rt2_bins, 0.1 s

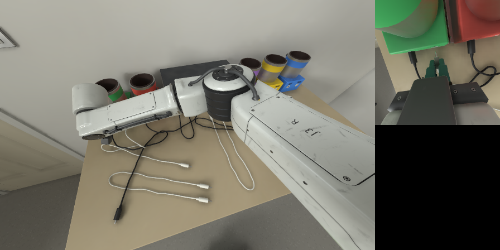R 886 362 54, 34 0 -94, 1 -100 0, 11. Base. Head -14 54. Camera 513 177 496, 56 -15 -81, -25 -97 0

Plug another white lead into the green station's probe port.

0 131 128 128 128 128 128 254 128 128 128 128 128
